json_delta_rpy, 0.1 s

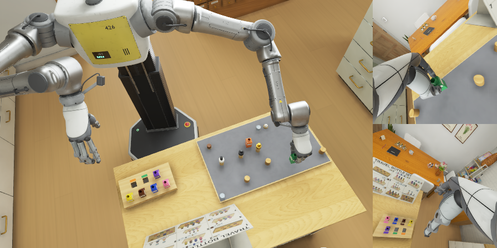R 562 11 548, 0 0 -100, 100 0 0, 104, tips 9 -10 133, 25 112 135, 7 113 135, -11 113 131. L 499 724 97, 0 1 -100, -99 -15 0, 11, tips 15 -31 134, 17 -68 135, 7 -47 71, -11 -45 62. Base. Camera 951 365 1253, -51 -9 -86, 5 99 -13

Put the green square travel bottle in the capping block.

{"left": {"position": {"x": 0.9, "y": -23.7, "z": 2.8}, "rotation": {"roll": -0.1, "pitch": 0.0, "yaw": -2.9}, "grip": 0.00}}
